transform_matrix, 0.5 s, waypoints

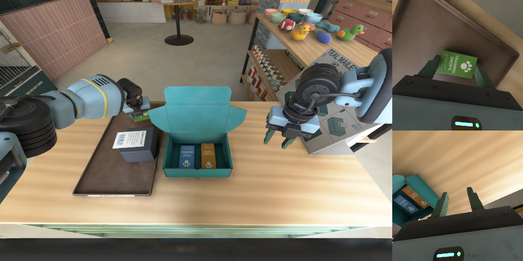R 468 -256 153, 0 0 -100, -33 -94 0, 44. L 728 272 20, 34 11 -93, 30 -95 0, 79. Base. Head 0 50. Camera 196 -1 539, 64 0 -77, 0 -100 0
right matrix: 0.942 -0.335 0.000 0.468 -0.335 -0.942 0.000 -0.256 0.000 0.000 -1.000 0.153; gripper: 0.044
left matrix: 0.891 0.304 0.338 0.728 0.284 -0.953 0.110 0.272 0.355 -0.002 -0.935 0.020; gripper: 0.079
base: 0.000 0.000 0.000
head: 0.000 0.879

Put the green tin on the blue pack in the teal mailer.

right matrix: 0.942 -0.335 0.000 0.468 -0.335 -0.942 0.000 -0.255 0.000 0.001 -1.000 0.153
left matrix: 0.891 0.306 0.334 0.724 0.283 -0.952 0.115 0.275 0.354 -0.008 -0.935 0.075; gripper: 0.064
head: 0.002 0.879
